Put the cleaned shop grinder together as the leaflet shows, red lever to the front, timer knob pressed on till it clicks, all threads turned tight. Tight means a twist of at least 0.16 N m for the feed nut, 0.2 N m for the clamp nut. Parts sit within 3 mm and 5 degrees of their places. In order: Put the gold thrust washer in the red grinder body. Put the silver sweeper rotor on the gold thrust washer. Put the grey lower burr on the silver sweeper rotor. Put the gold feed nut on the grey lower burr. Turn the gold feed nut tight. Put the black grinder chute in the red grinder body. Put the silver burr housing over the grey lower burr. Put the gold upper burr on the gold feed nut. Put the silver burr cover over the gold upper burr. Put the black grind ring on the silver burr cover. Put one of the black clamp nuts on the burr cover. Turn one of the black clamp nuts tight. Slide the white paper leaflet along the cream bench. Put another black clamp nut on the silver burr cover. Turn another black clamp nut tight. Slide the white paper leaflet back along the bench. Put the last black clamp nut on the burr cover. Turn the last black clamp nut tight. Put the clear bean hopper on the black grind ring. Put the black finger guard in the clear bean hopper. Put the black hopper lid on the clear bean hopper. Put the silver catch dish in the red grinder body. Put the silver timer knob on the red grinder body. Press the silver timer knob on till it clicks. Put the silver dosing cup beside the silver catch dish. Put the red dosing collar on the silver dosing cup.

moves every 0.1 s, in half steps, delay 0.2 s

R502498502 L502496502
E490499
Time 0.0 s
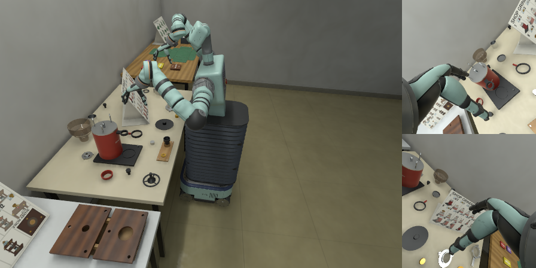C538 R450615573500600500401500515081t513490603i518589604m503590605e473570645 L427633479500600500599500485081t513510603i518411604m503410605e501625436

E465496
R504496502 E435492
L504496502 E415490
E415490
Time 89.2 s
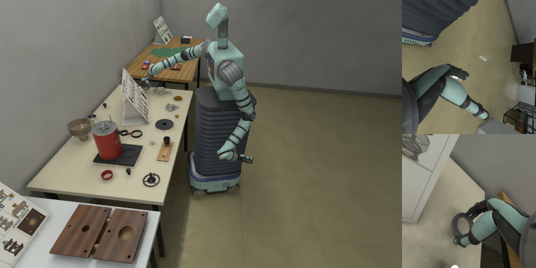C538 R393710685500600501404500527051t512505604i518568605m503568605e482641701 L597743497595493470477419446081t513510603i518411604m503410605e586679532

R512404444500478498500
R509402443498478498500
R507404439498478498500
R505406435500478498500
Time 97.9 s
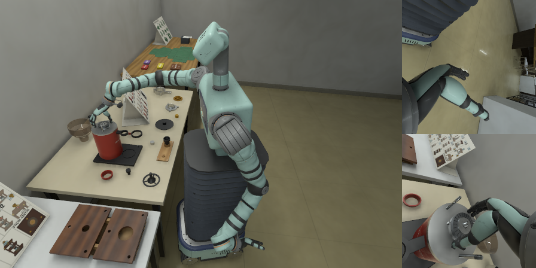C538 R378670485500600500412500452069t513498604i518579605m504579605e449631550 L579744360595493468476419447081t513510603i518411604m503410605e569679395

R505422520500504500500
R511412537500508500500
R534436556500510500500
R555470569500512500500
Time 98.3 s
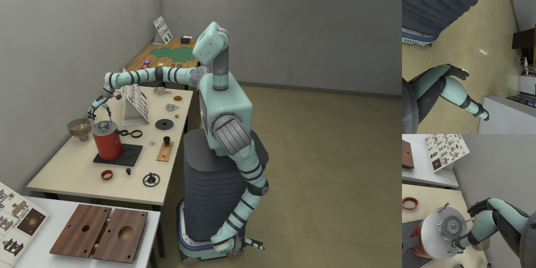C538 R379655490499600500411499455068t513499604i518579605m504579605e449622554 L579744360595493468476419447081t513510603i518411604m503410605e569679395

R568504572500512500500
R571532567500512498500
R571546561500512498500
R568552560500514498500
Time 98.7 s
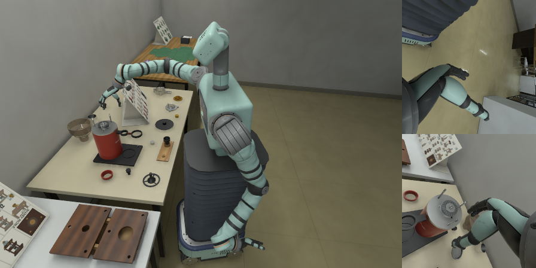C538 R392655505498600500407499463068t513499604i518579605m504579605e463617569 L580743360595493468476419447081t513510603i518411604m503410605e569679395

R568554558500514498500
R568556558502514498500
R568556558502516498500
R566554558500518498500
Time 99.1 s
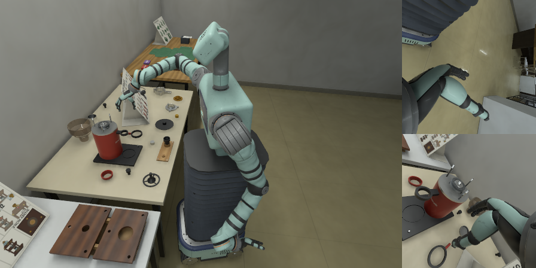C538 R407667518499600500404499473068t513499604i518579605m504579605e479613579 L579744360595493468476419447081t513510603i518411604m503410605e569679395

R566554560500518500500
R565552562500518500500
R565550562500520498500
R565550564502522498500
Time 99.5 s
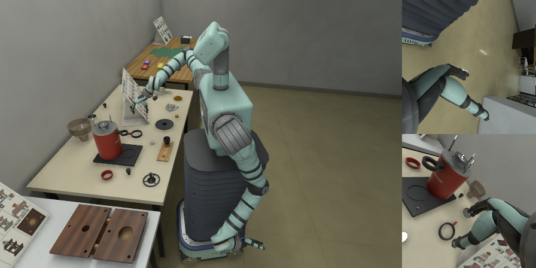C538 R421680532499600500401499487068t513499604i518579605m504579605e491603583 L580744360595493468476419447081t513510603i518411604m503410605e569679395

R563548566502524500500
R563546566500524500500
R563544568500526498500
R561542569502528498500
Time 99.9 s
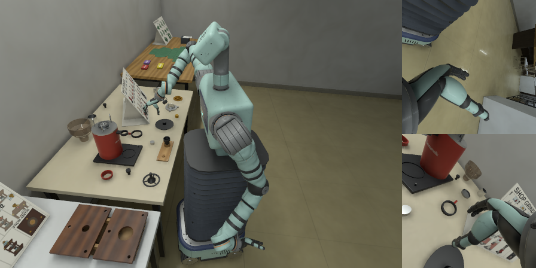C538 R436692547499600500400499505068t513499604i518579605m504579605e496595582 L580744360595493468476419447081t513510603i518411604m503410605e569679395

R560542571502530500500
R562540573500532500500
R562536573502532500500
R560534575502534500500
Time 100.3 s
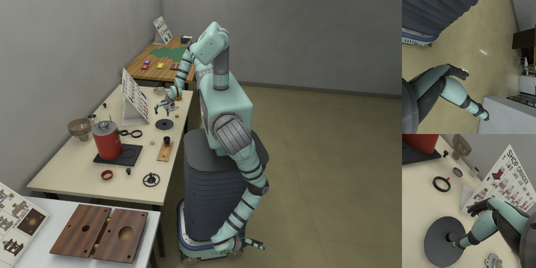C538 R449702563500600500404500528068t513499604i518579605m504579605e498594582 L580744360595493468476419447081t513510603i518411604m503410605e569679395

R558528575500536500500
R554520572500536500500
R547512568502536500500
R541506563502534498500
